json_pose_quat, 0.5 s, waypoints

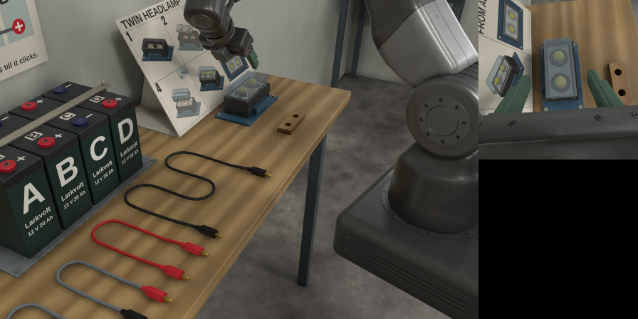R 621 -146 155, 16 -64 -75, -97 -24 0, 77. Base. Camera -95 657 585, 55 -62 -56, -75 -66 0
{"arm": {"position": [0.621, -0.146, 0.155], "rotation": [0.218, 0.736, -0.576, 0.281], "gripper": 0.077}, "base": [0.000, 0.000, 0.000]}

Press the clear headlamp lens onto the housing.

{"arm": {"position": [0.615, -0.125, 0.174], "rotation": [0.219, 0.736, -0.576, 0.280]}}
